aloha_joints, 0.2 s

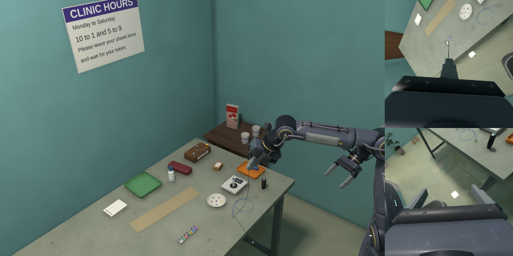R joints -10 27 -15 123 67 38 57, 419 -65 953, 22 72 -65, 89 -42 -16, 110. L joints -50 29 -97 70 22 67 99, 508 439 1244, 46 24 -85, -53 -70 -48, 0. Torso joints 519. Base. Camera -157 1170 1994, 70 -50 -50, -61 -79 -7
[-0.868, 0.509, -1.693, 1.222, 0.384, 1.177, 1.720, 0.00, -0.178, 0.465, -0.265, 2.152, 1.166, 0.664, 0.994, 1.00, 0.519, 0.000, 0.000, 0.000]

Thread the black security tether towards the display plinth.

[-0.849, 0.480, -1.705, 1.029, 0.354, 1.376, 1.751, 0.00, -0.178, 0.465, -0.265, 2.152, 1.167, 0.664, 0.993, 1.00, 0.519, 0.000, 0.000, 0.000]
